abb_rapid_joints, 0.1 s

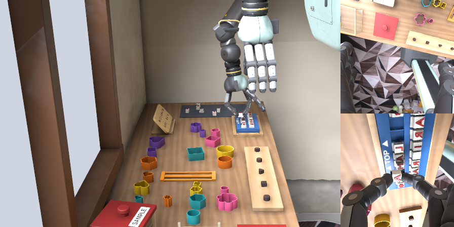R joints 80 75 -121 119 -53 -9 -43, 303 -339 72, -12 17 -98, -98 15 15, 11, tips 0 -15 144, 23 89 140, 0 13 146, -23 87 140. L joints -14 134 16 125 -60 32 -124, 417 357 409, 0 0 -100, 0 -100 0, 126, tips 0 76 145, 23 -74 147, 0 -74 147, -23 -74 147. Torso joints 801. Base. Camera 688 1465 726, -6 -94 -33, -100 8 -5
T_ROB_R: MoveAbsJ [79.9,74.6,-120.9,118.5,-53.4,-8.7,-42.9], vmax, fine, tool0;
T_ROB_R: g_MoveTo 10.8;
T_ROB_R: Set_thumb [0.0,-15.1,144.2];
T_ROB_R: Set_index [23.0,88.8,139.8];
T_ROB_R: Set_middle [0.0,13.4,146.0];
T_ROB_R: Set_ring [-23.0,87.3,140.2];
T_ROB_L: MoveAbsJ [-14.0,134.4,16.0,124.9,-59.9,32.2,-124.2], vmax, fine, tool0;
T_ROB_L: g_MoveTo 126.1;
T_ROB_L: Set_thumb [0.0,75.7,144.9];
T_ROB_L: Set_index [23.0,-74.1,146.5];
T_ROB_L: Set_middle [0.0,-74.1,146.5];
T_ROB_L: Set_ring [-23.0,-74.1,146.5];
Set_torso [800.6];
Set_base [0.0,0.0,0.0];

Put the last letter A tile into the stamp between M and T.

T_ROB_R: MoveAbsJ [78.2,73.2,-120.9,119.2,-51.9,-9.3,-41.6], vmax, fine, tool0;
T_ROB_R: g_MoveTo 0.0;
T_ROB_R: Set_thumb [0.0,-12.4,142.9];
T_ROB_R: Set_index [23.0,88.4,140.0];
T_ROB_R: Set_middle [0.0,8.1,144.3];
T_ROB_R: Set_ring [-23.0,86.9,140.4];
Set_base [0.1,0.0,0.0];
